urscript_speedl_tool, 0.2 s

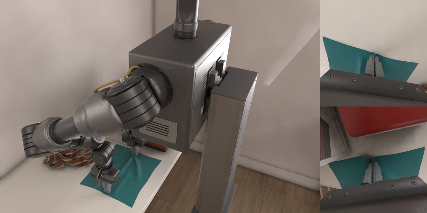R -103 964 1060, 0 100 0, 92 0 -39, 2. L -202 964 831, 0 100 0, -92 0 39, 2. Base. Camera 977, 1 54 84, 100 -2 0

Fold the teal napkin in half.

speedl(in_tool([-0.004, 0.002, 0.000, 0.00, 0.00, 0.00]), a=5) # right
rq_move(244) # right
speedl(in_tool([-0.006, -0.002, 0.000, 0.00, 0.00, 0.00]), a=5) # left
rq_move(255) # left
set_base([0.000, 0.000, 0.00])
